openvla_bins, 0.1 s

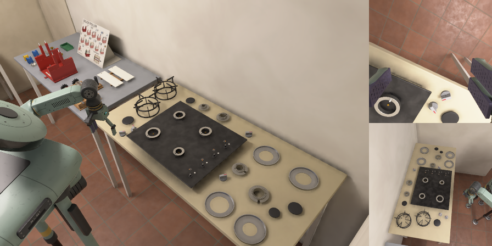R -387 39 1397, 7 74 67, -94 -17 29, 99. Base. Camera 1972, -8 -74 -66

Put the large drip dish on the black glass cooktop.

144 132 122 127 117 119 126 128 128 128
